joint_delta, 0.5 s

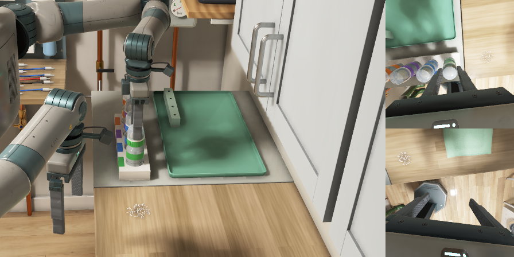R joints 92 63 -80 144 101 -96 82, 375 -282 182, 0 0 -100, 0 -100 0, 128. L joints 91 40 -88 132 -87 92 -71, 443 154 144, 0 0 -100, 29 -96 0, 48. Torso joints 770. Base. Camera 716 -1343 1052, -6 86 -51, 99 12 8

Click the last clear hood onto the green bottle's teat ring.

R500500500501500500501500 L500500501498500501499516 B500500500
